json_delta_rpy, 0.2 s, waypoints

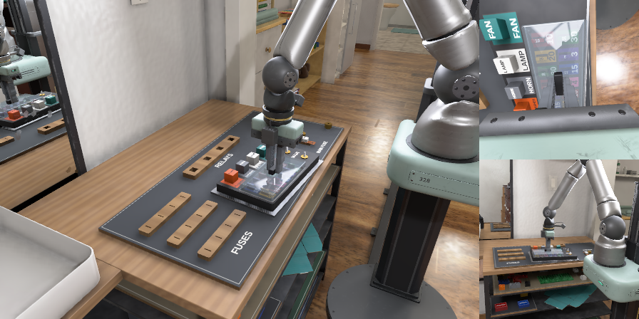R 239 -348 74, 0 0 -100, 9 100 0, 13. Base. Camera 948 -71 521, -77 -41 -49, -47 88 0

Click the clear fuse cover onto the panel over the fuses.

{"arm": {"position": {"x": 0.0, "y": -0.2, "z": -7.1}, "rotation": {"roll": -0.1, "pitch": 0.0, "yaw": 0.0}, "grip": 0.00}, "base": {"forward": -0.1, "left": 0.0, "turn_left": 0.0}}
